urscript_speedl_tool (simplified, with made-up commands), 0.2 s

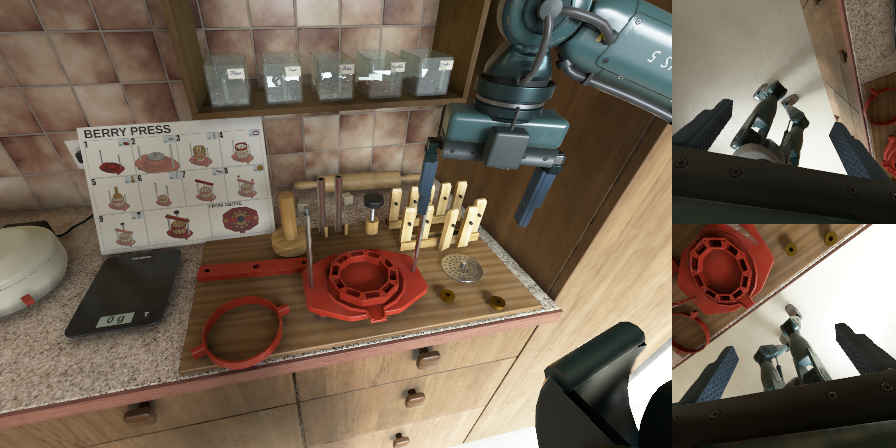R 171 219 326, -2 100 0, 98 2 -18, 110. L -362 178 21, 0 100 0, 41 0 91, 110. Base. Head -25 37. Camera 1422, 0 60 80, 100 0 0

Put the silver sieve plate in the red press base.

right: speedl(in_tool([0.000, 0.000, 0.000, 0.00, 0.00, 0.00]), a=5)
right: rq_move(0)
left: speedl(in_tool([0.000, 0.000, 0.000, 0.00, 0.00, 0.00]), a=5)
left: rq_move(0)
set_base([0.257, -0.007, -0.15])
set_head([0.00, 0.00])
